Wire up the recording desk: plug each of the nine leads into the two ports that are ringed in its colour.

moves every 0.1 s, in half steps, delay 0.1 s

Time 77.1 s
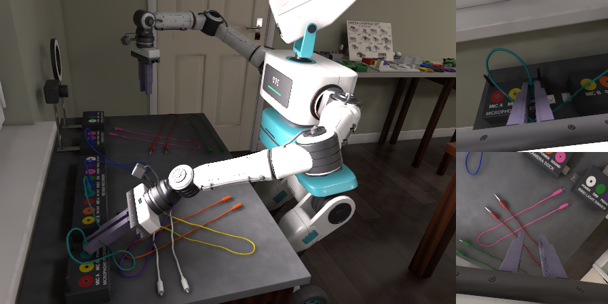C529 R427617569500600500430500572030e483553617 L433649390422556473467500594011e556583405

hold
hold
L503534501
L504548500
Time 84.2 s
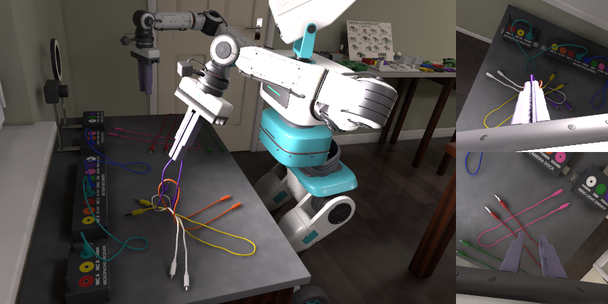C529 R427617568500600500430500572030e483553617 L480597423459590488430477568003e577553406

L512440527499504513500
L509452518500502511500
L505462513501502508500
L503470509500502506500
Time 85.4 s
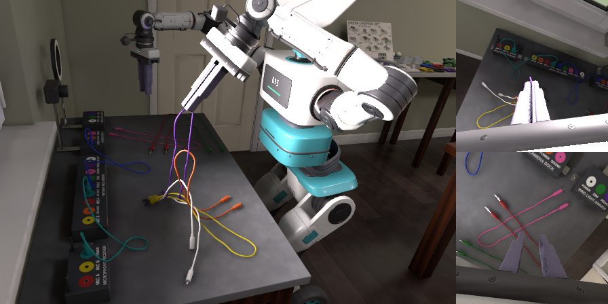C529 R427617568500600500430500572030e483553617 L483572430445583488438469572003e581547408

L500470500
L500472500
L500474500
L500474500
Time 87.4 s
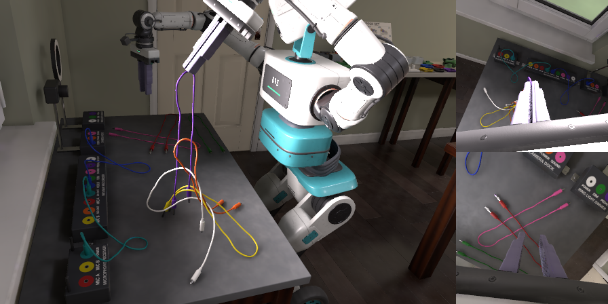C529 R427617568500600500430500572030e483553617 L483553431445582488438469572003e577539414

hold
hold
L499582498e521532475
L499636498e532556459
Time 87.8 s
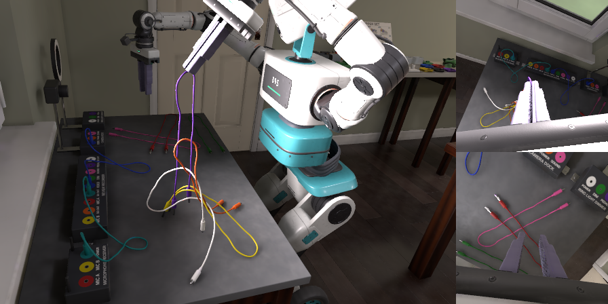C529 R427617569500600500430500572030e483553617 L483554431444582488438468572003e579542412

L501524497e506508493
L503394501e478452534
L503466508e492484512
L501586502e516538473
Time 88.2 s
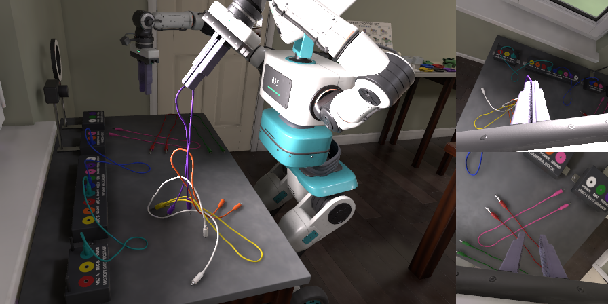C529 R427617569500600500430500572030e483553617 L483555431444582489438468572003e579541412

L499522492e504510492
L500396500e479452535
L501458508
L501588502
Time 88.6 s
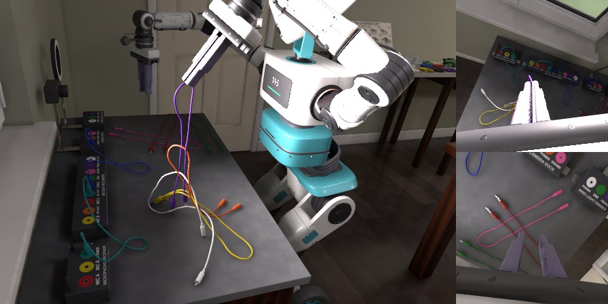C529 R427617569500600500430500572030e483553617 L483553431444582489438468572003e579540413

L499536492
L502394499e478450538
L503376509e475440548
L501450504e489474523
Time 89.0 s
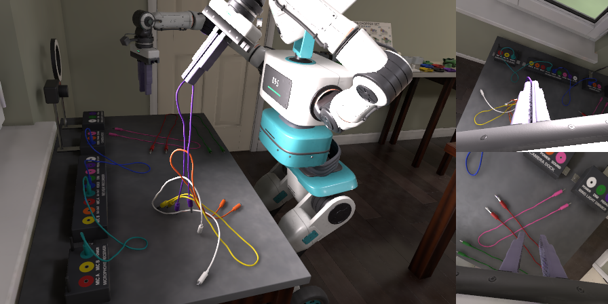C529 R427617569500600500430500572030e483553617 L483549431444582489438468572003e577536416

L498496494
hold
hold
hold
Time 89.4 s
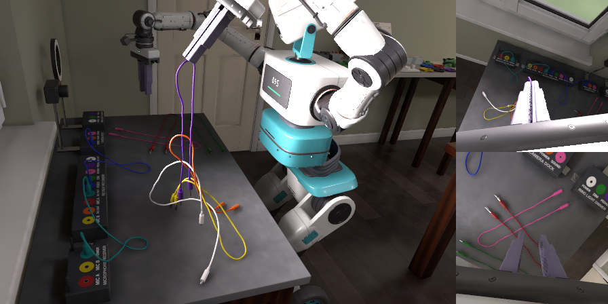C529 R427617568500600500430500572030e483553617 L483547430444582488438468572003e577536417

hold
hold
hold
hold
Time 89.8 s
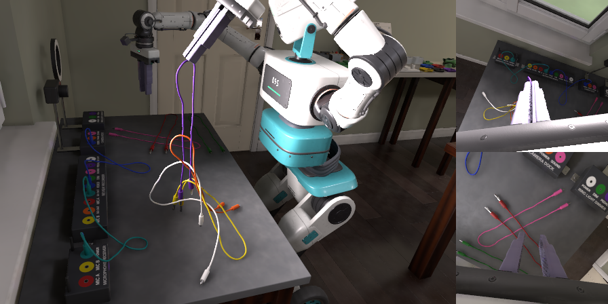C529 R427617568500600500430500572030e483553617 L483547430445582488438469572003e577536417

hold
L500584500
L499670498
L501612497
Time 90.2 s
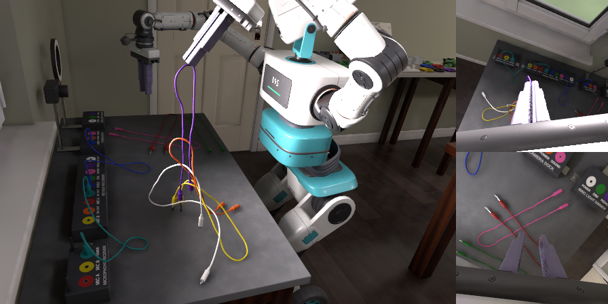C529 R427617569500600500430500572030e483553617 L483559431444582487438469572003e580545410

L503450501e494472517
L502342506e469422556
L501426504e484464527
L499584498e517538472
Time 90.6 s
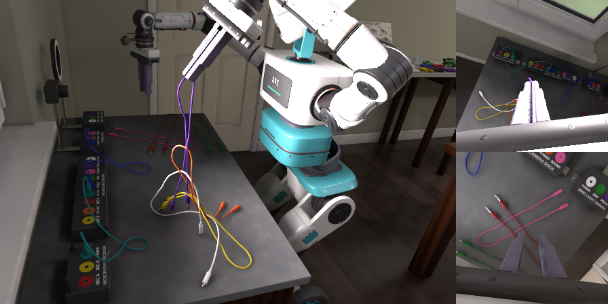C529 R427617569500600500430500572030e483553617 L483549431444582489438468572003e577538415

L500640494e528562454
L502518499e504508492
L501378502e473444542
L500366506e469438550
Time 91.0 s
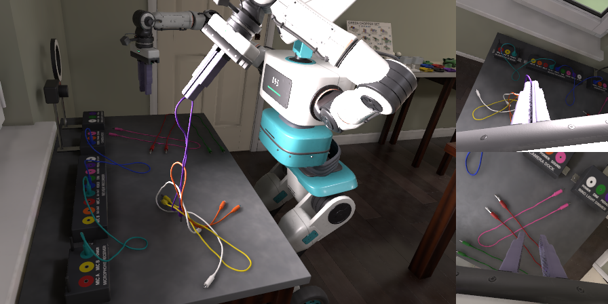C529 R427617568500600500430500572030e483553617 L483559430444582488438468572003e578539413

L499504503
L499634496
L502602495
L503456501e494476517
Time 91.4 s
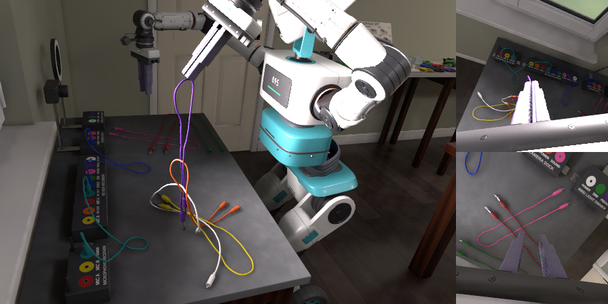C529 R427617568500600500430500572030e483553617 L483565430445582488438469572003e580545409

L501350504e468426559
L501364504e466434557
L501436502e483468530
hold
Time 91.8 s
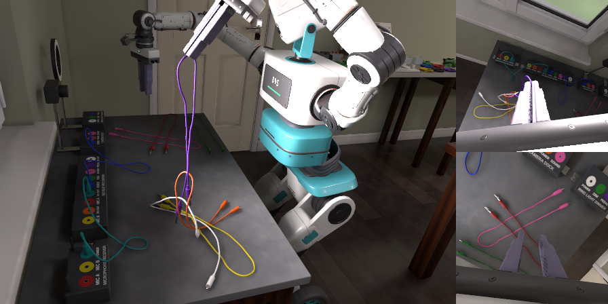C529 R426617569500600500430500572030e483553617 L483541431445583489438468572003e575533419

hold
hold
hold
hold
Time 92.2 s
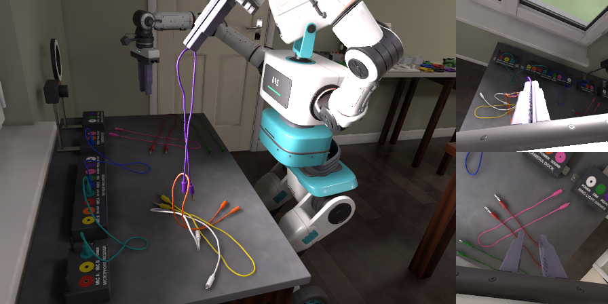C529 R427617568500600500430500572030e483553617 L483541431444582488438468572003e575533419

hold
hold
hold
hold
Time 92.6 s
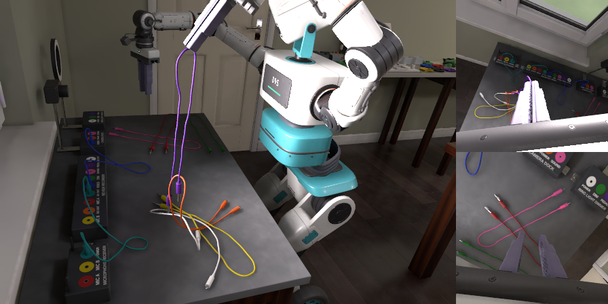C529 R427617568500600500430500572030e483553617 L483541431445582488438469572003e575533419

hold
hold
hold
hold
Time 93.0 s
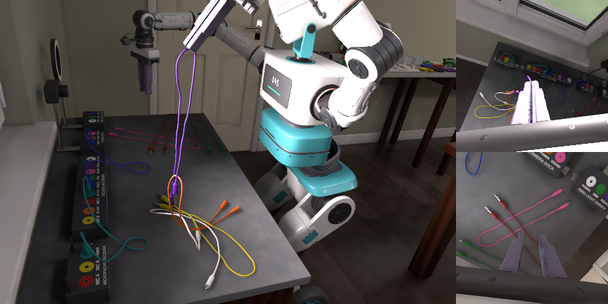C529 R427617568500600500430500572030e483553617 L483541431445582488438469572003e575533419

hold
hold
hold
hold
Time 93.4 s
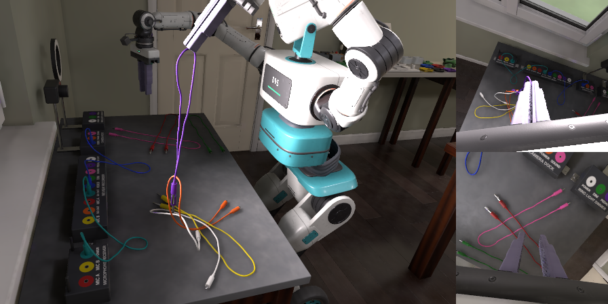C529 R427617568500600500430500572030e483553617 L483541431445582488438469572003e575533419

hold
hold
hold
hold
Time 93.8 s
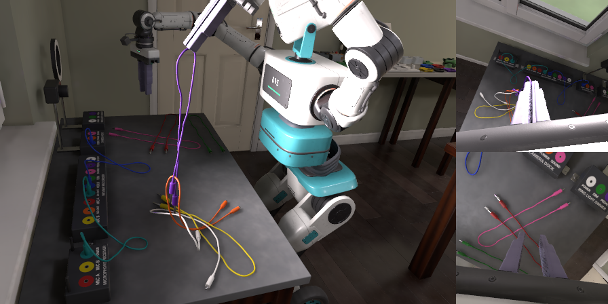C529 R427617568500600500430500572030e483553617 L483541431445582488438469572003e575533419

hold
hold
hold
hold
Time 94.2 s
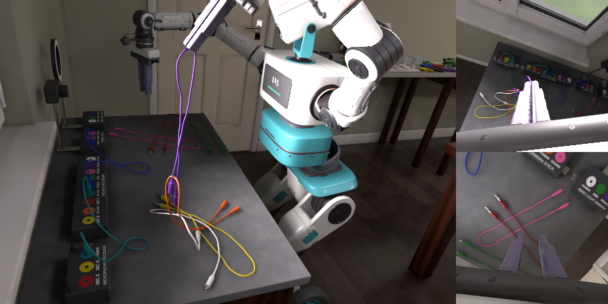C529 R427617568500600500430500572030e483553617 L483541431445582488438469572003e575533419

hold
hold
hold
hold
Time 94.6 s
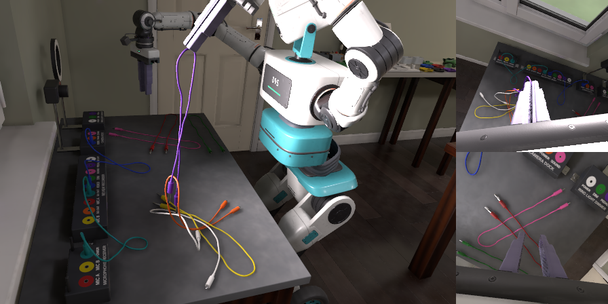C529 R427617568500600500430500572030e483553617 L483541431445582488438469572003e575533419

hold
L499500509
L497500520500502500500
L495500532500504500500
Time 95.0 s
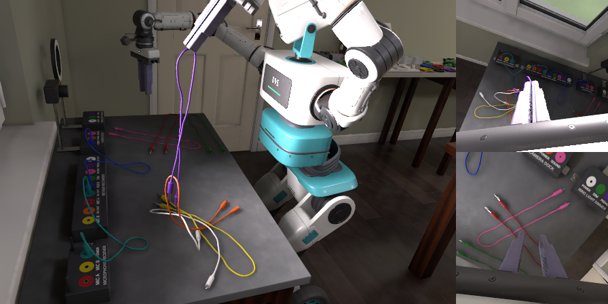C529 R427617568500600500430500572030e483553617 L483541432445582488438468572003e575532420

L494500536502506499500
L493502545503510501500
L492506554503512501500
L491508563503514501500
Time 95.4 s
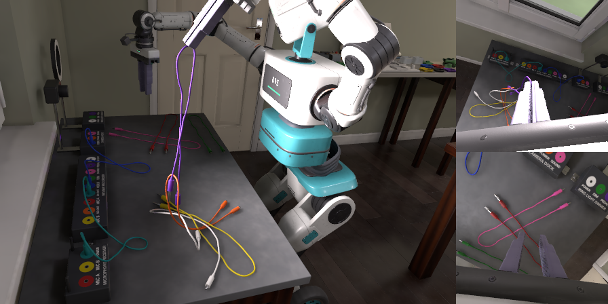C529 R427617568500600500430500572030e483553617 L481541441444582492443468575003e573532421

L488508573504516500500
L488510583507516502500
L486510590508518504500e486492514
L487510597510520503500
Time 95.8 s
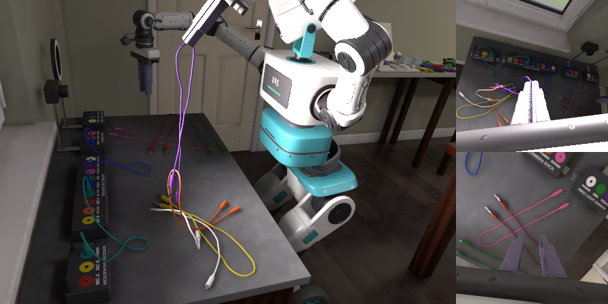C529 R427617568500600500430500572030e483553617 L479543458442582502452464580003e569530423

L486510605509522501500
L483512611509522501500
L484510613507522502500
L484510613506522500500
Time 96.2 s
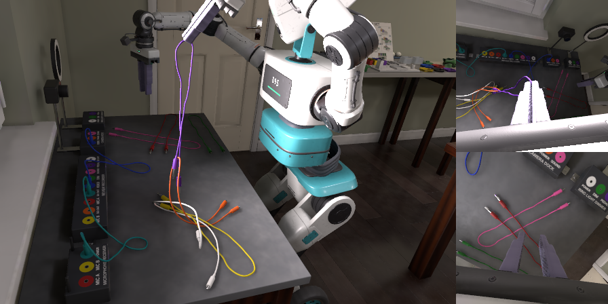C529 R427617568500600500430500572030e483553617 L475546481443581516466459585003e561529429

L484510613506522500500e460488541
L481510611506522500500e461488544
L483510611504520500500e459494549
L484512608504520500500e455498553
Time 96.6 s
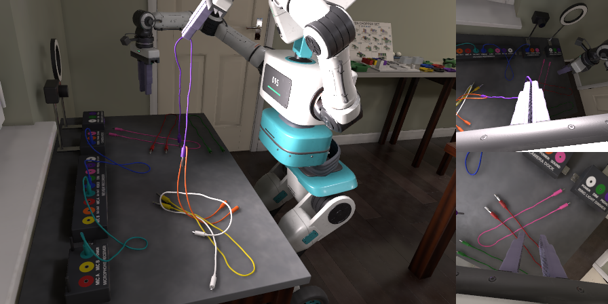C529 R427617568500600500430500572030e483553617 L471548506447580528480456587003e552526440

L484510602503520501500
L486510588501518502500
L487512575499516503500
L490518559499516503500
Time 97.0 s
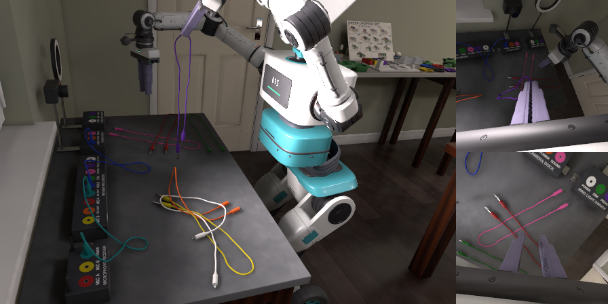C529 R427617569500600500430500572030e483553617 L468551528452580536493456589003e543526451

L491528546496514501500
L493546526494512502500
L495566510492512503500
L497584491491508503500
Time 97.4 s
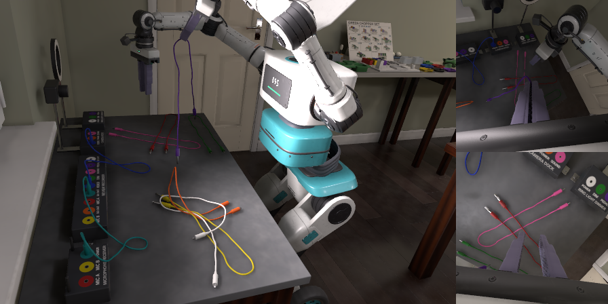C529 R427617569500600500430500572030e483553617 L466559537454581538503459591003e538530453

L499592473491506503500
L502586454487504500500
L504576437484500497500
L504560419482496496500
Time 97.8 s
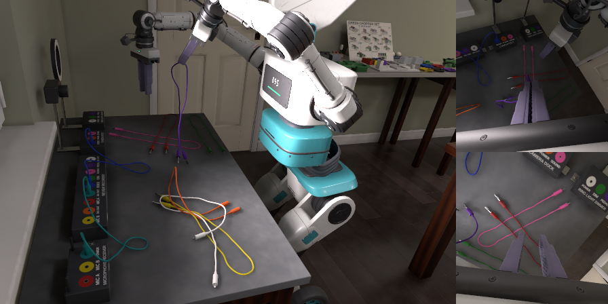C529 R427617568500600500430500572030e483553617 L466578529455583532507467594003e538534445

L505548404482496496500e523504459
L507538393482494496500
L510530388482492496500
L508524384482492496500
